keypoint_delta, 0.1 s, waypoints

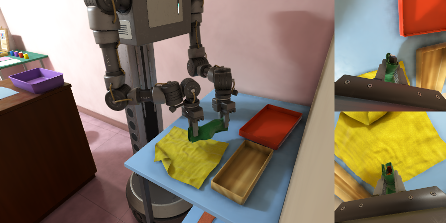R 84 547 768, 6 99 -12, -42 14 90, 20. L 231 548 822, 6 99 -13, 42 -14 -90, 21. Base. Camera 623, -3 49 87, 100 7 0

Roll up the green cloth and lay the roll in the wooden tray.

R499500502493502516510497480 L499500501497501507506499490 B500500471
